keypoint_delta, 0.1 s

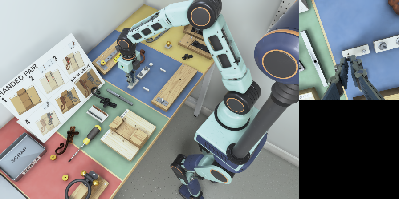R -95 989 769, 0 100 0, 58 0 82, 8. Base. Camera 1045, 0 83 55, 100 1 0

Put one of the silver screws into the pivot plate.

R515466490505500506495500494 B500500500
